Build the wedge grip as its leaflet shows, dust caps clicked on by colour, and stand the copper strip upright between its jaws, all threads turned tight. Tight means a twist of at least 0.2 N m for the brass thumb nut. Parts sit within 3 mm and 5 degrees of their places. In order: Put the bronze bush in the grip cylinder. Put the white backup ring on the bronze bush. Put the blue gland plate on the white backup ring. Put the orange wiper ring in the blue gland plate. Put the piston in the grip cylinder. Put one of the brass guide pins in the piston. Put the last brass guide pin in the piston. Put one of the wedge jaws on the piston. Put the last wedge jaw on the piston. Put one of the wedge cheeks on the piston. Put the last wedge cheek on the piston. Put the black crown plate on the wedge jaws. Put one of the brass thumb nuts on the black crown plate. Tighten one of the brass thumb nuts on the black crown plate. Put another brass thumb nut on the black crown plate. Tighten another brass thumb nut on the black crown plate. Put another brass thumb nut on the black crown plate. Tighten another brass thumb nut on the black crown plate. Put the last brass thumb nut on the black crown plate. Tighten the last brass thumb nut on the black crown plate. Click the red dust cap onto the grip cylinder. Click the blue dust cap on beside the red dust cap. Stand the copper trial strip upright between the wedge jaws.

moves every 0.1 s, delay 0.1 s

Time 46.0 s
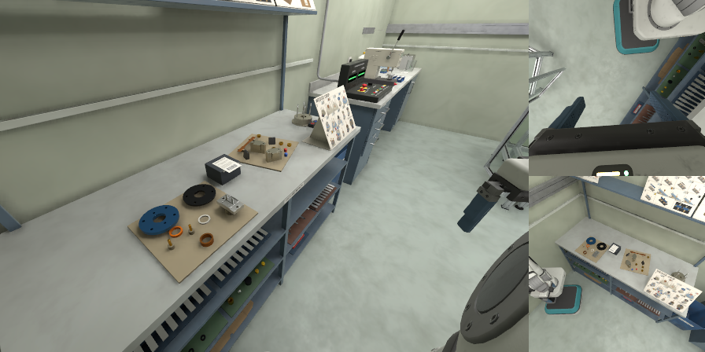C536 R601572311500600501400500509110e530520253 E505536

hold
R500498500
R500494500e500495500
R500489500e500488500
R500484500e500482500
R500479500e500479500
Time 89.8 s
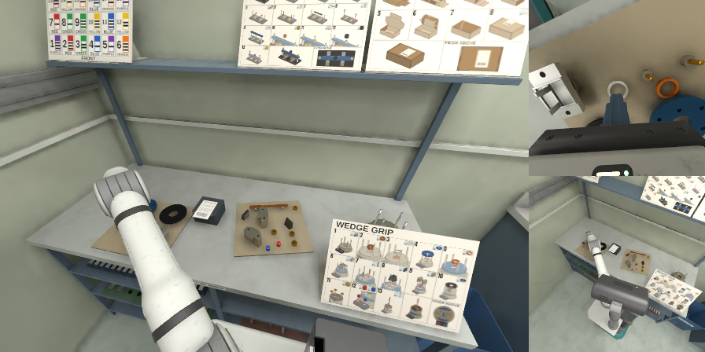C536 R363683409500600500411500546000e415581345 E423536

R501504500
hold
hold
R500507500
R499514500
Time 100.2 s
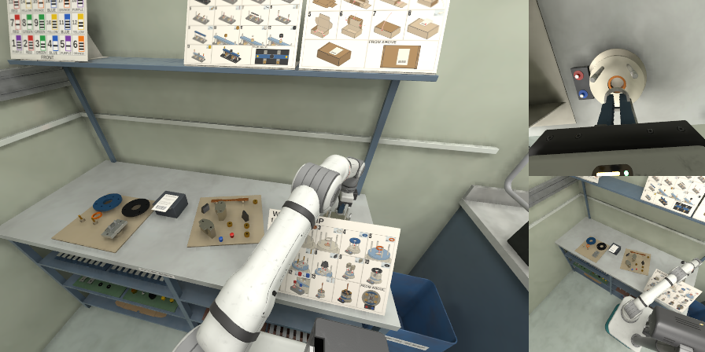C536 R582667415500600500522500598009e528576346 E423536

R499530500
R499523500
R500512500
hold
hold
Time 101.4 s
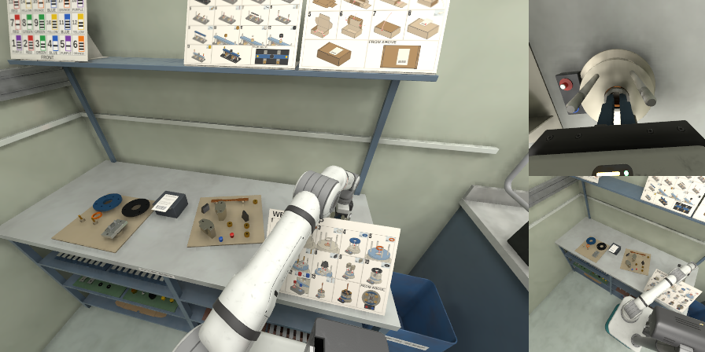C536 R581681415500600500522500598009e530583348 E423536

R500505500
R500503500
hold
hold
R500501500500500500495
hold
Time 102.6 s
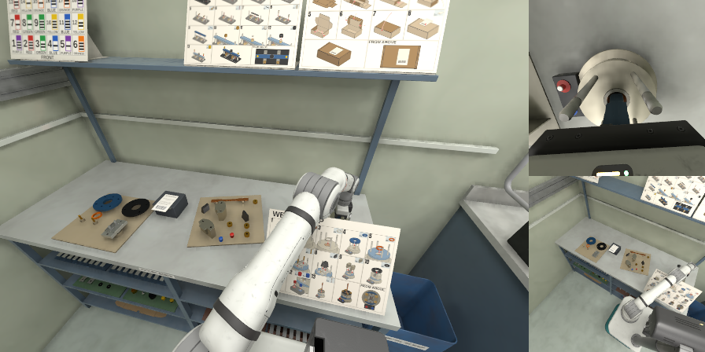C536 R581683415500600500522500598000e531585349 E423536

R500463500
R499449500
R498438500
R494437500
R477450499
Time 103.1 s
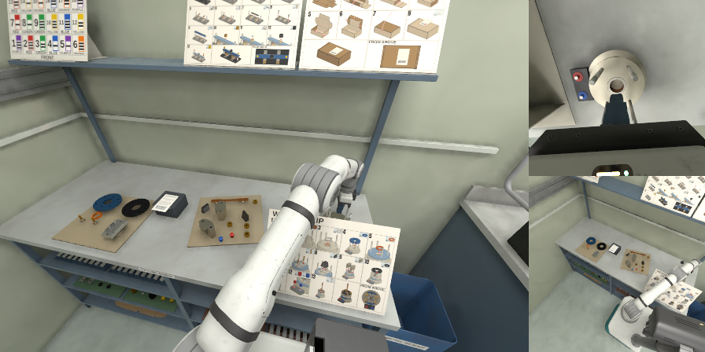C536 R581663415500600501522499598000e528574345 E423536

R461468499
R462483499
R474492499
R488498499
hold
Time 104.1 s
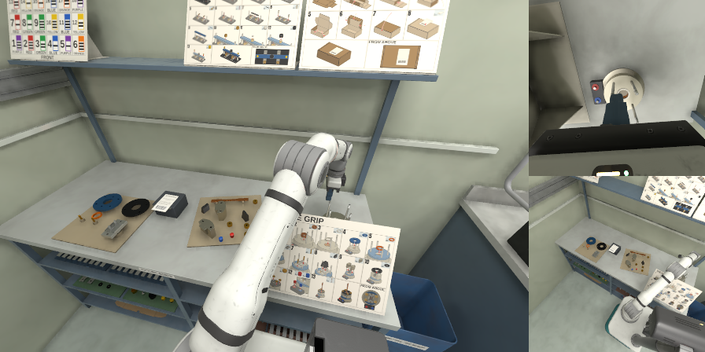C536 R566647414500600500522500598000e517559341 E423536

B518500500
B526500500
R499500500 B533500500
B539500500
B545500500
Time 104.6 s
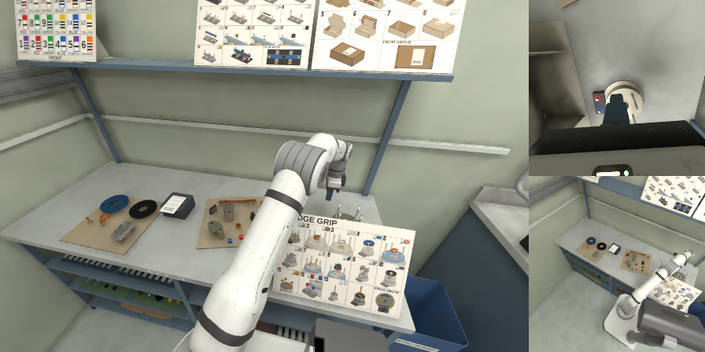C536 R566647414500600500522500598000e519559341 E423536

B551500500
B555500500
B558500500
B561500500
B562500500
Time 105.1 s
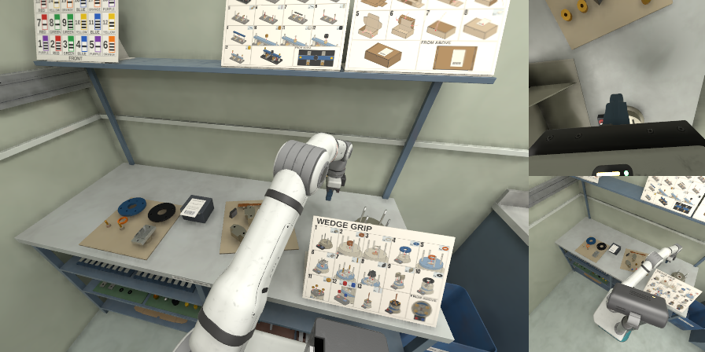C536 R566647414500600500522500598000e520559340 E423536

B561500500
B560500500
B558500500
B555500500
B551500500
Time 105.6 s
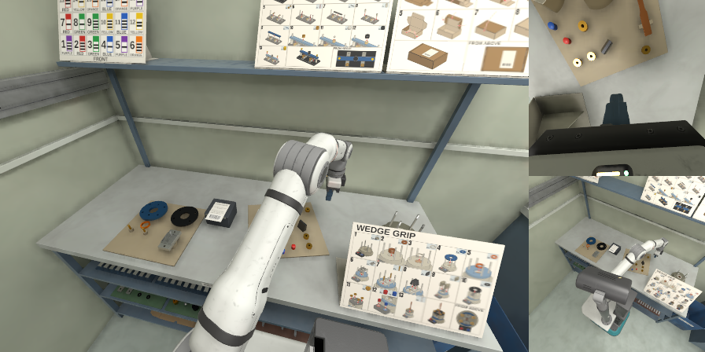C536 R566647414500600500522500598000e520559340 E423536

B545500499
B539500499
B533500499
B526500499
B518500499
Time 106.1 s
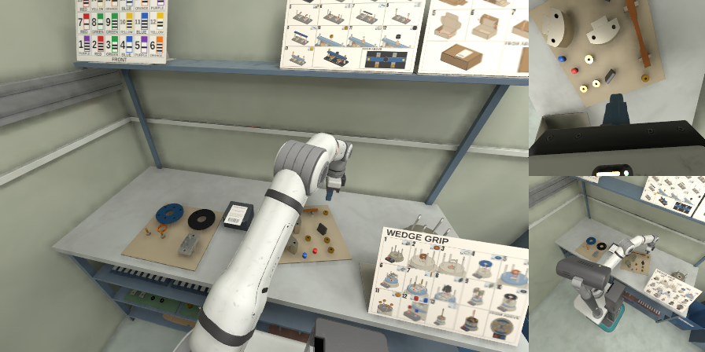C536 R566647414500600500522500598000e519559341 E423536

B510500499
hold
hold
hold
hold
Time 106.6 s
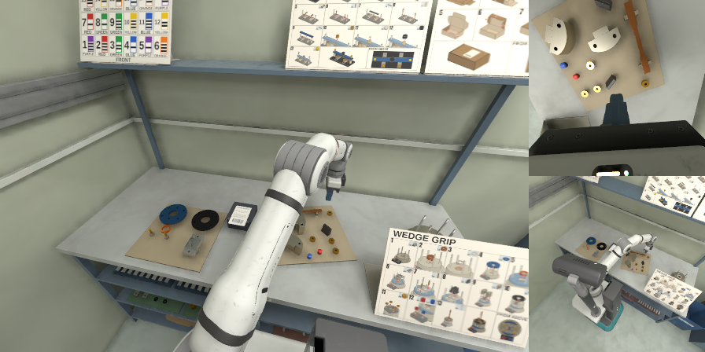C536 R566647414500600500522500598000e517559341 E423536

R491501501500500500512 B500500500
R480502502
R461503504
R446504506
R437506506
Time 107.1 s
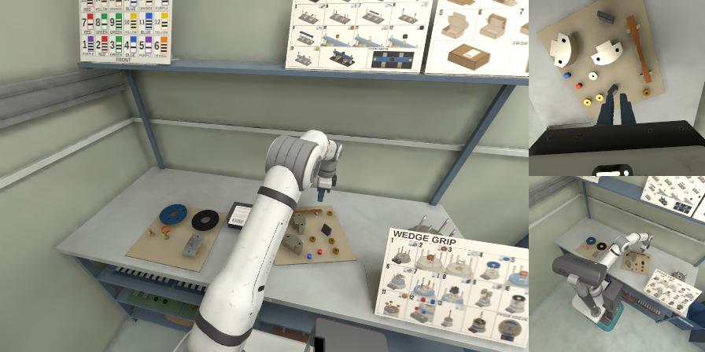C536 R554648415500600500522500598012e513556341 E423536

R433507507
R431507507
R431507507
R431506507
R431507507
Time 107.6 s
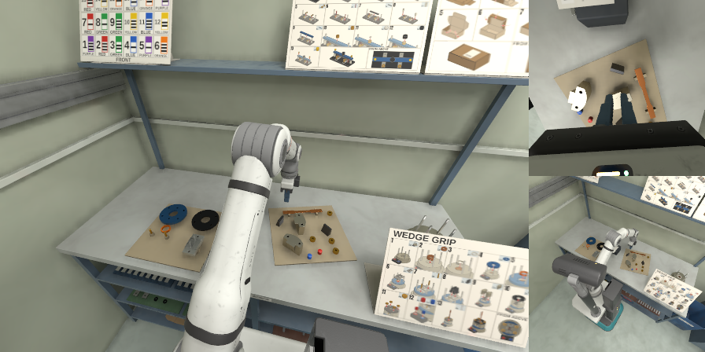C536 R519652419500600500522500598012e496549342 E423536

R432507507500499500500
R432507507
R431507507
R431507507
R431507507
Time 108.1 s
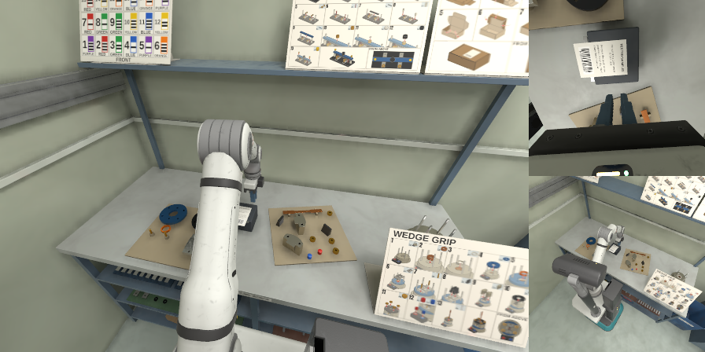C536 R483656423501600500521500598012e479548344 E423536

R432507507
R432508507
R432507507
R431507507
R431507507
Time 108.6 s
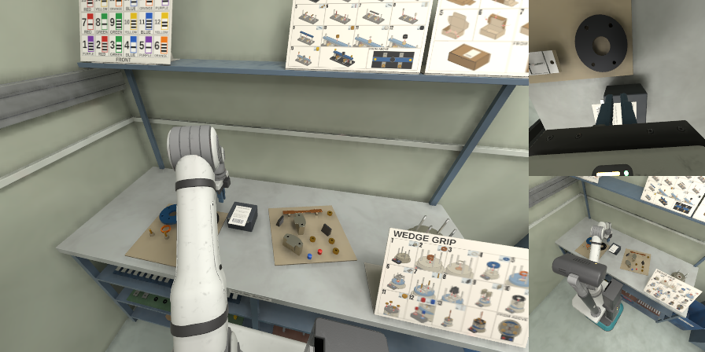C536 R447659426501600500521500598012e462552348 E423536

R432507507
R432507507
R432508507
R432508507
R436510507
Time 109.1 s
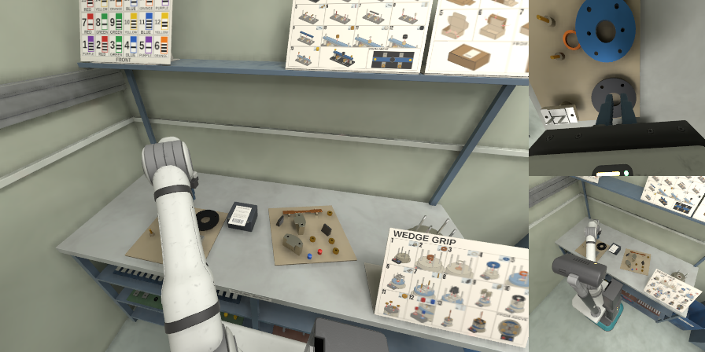C536 R407664430500600500521500598012e440567353 E423536

R442515506
R454526504
R468535503
R483533502
R493524501
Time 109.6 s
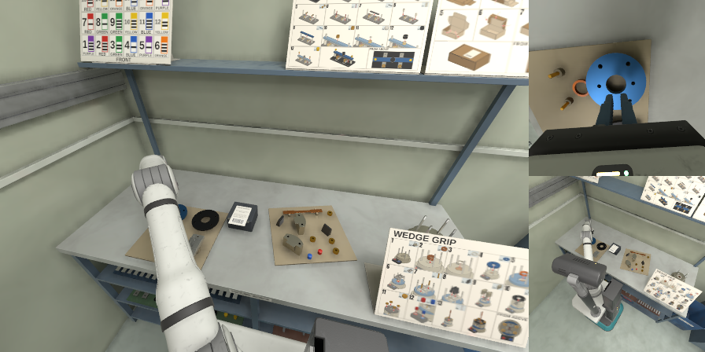C536 R386675432500600499521500598012e429583356 E423536

R499512500
hold
hold
hold
R500500500
R500502500
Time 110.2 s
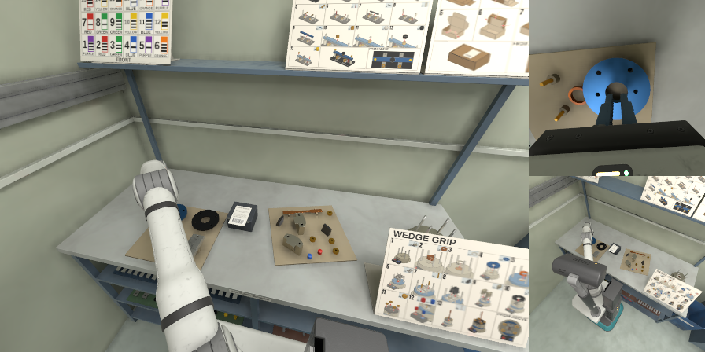C536 R385680432500600500521500598012e427587357 E423536

R500508500
R500515500
R500519500
R500517500
R500510499
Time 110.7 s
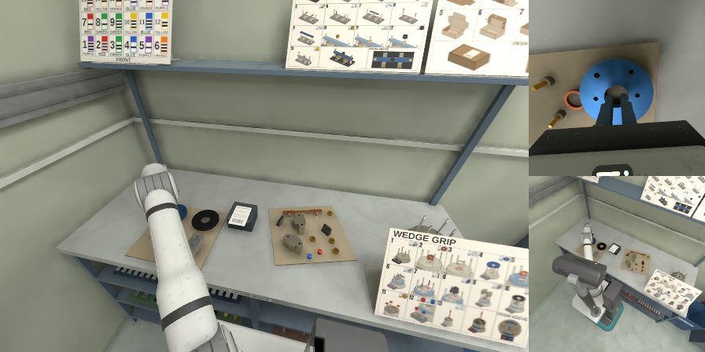C536 R385685432500600500521500598012e427591358 E423536

hold
R500500500
hold
R500500500500500500514
hold
hold
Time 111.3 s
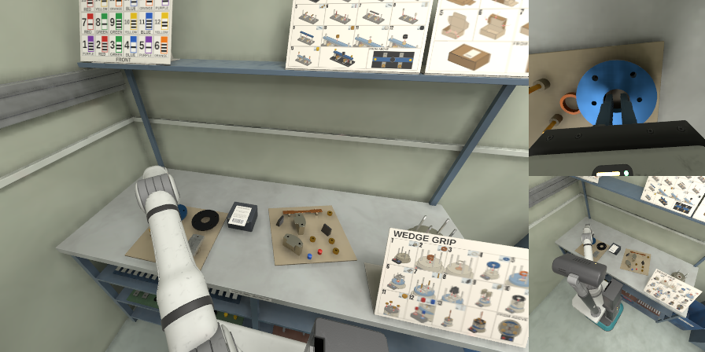C536 R385688432500600500521500598012e426592358 E423536

hold
R500498500500500500510
R500492500
R500482500
R500465500
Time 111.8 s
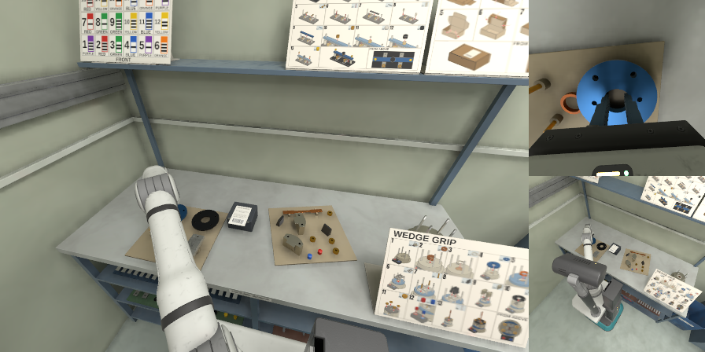C536 R385688432500600500521500598025e427591358 E423536

R501450500
R505441501
R512440501
R526451501
R536465501
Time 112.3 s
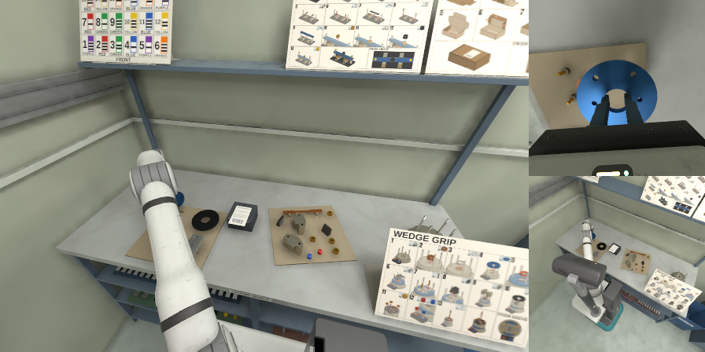C536 R388663433500600500521500598025e430578354 E423536

R534480501
R523490501
R511497501
hold
R501499500
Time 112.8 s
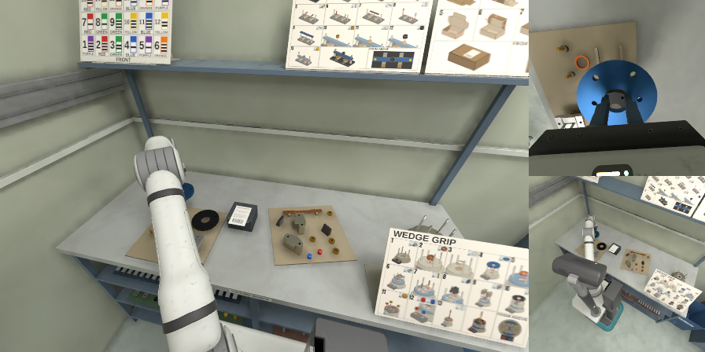C536 R401653433500600500521500598025e438568352 E423536

hold
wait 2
B499500500
B497500500
B495500500
B494500500
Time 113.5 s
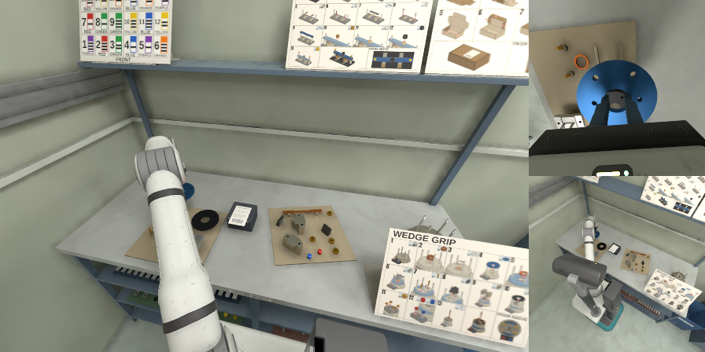C536 R401654433500600500521500598025e438568352 E423536

B493500500
B491500500
B490500500
B490500500
B490500500
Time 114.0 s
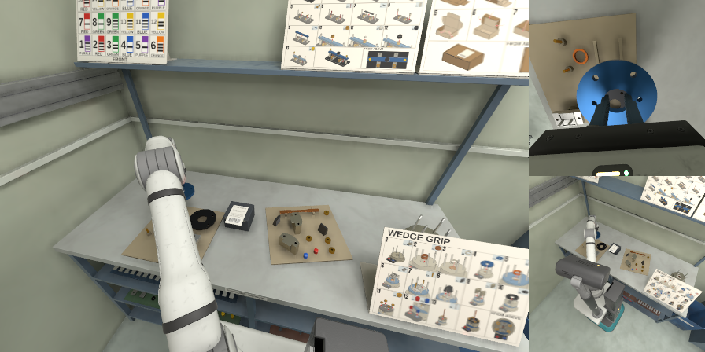C536 R401654433500600500521500598025e438568352 E423536

B489500500
B489500500
B490500501
B491500501
B492500501
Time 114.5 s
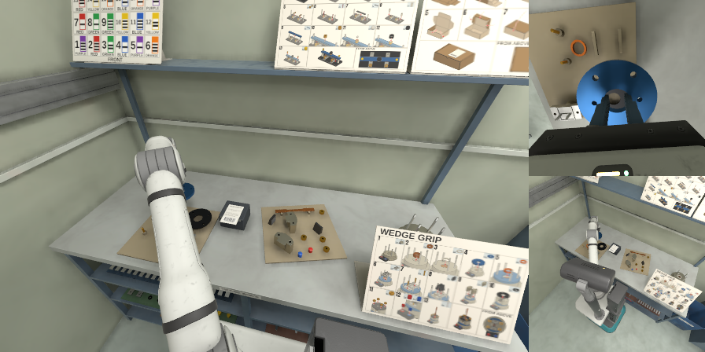C536 R401654433500600500521500598025e438568352 E423536

B493500501
B494500501
B495500501
hold
B499500501
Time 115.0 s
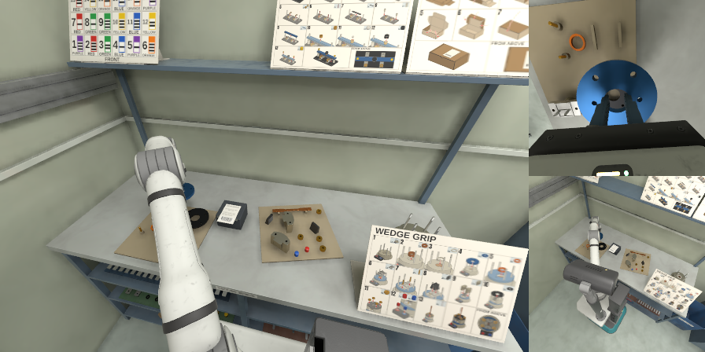C536 R401654433500600500521500598025e438568352 E423536

B499500501
B497500501
B496500501
B495500501
B493500501
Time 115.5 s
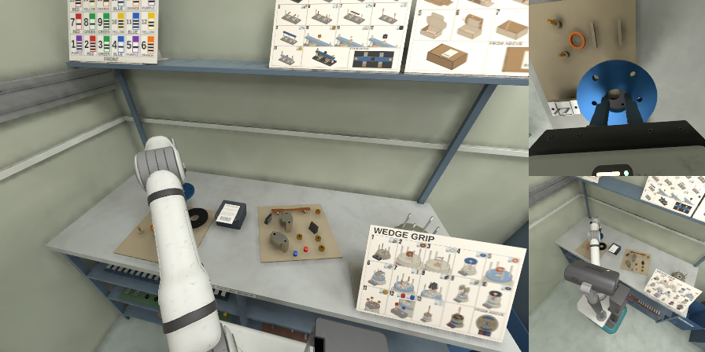C536 R401654433500600500521500598025e438568352 E423536

B492500501
B491500501
B490500501
B489500501
B489500501
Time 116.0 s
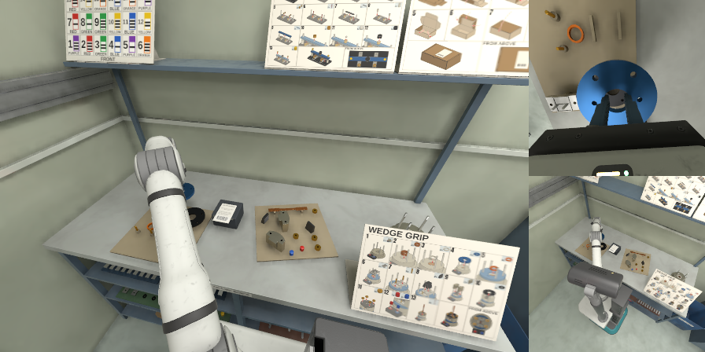C536 R401654433500600500521500598025e438568352 E423536

B490500501
B490500501
B491500501
B492500501
B493500501
